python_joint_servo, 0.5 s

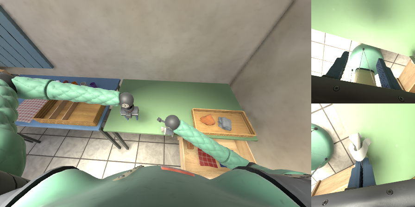R joints 9 34 -50 130 17 -101 -18, 467 -101 912, 22 -3 -97, 95 -24 22, 3. L joints 79 50 -112 130 64 -72 85, 511 170 1001, -1 0 -100, -1 -100 0, 58. Torso joints 914. Base. Head 0 52. Camera 136 1 1666, 61 0 -79, 0 -100 0
right.servo_j([0.152, 0.585, -0.870, 2.268, 0.291, -1.765, -0.305])
right.gripper.move(0.003)
left.servo_j([1.387, 0.874, -1.960, 2.273, 1.119, -1.259, 1.490])
left.gripper.move(0.058)
torso.move(0.914)
base.move(0.000, 0.000, 0.000)
head.move(0.001, 0.908)

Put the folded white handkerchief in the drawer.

right.servo_j([0.079, 0.553, -0.761, 2.295, 0.397, -1.870, -0.145])
right.gripper.move(0.001)
left.servo_j([1.387, 0.874, -1.959, 2.276, 1.111, -1.259, 1.494])
head.move(0.003, 0.908)
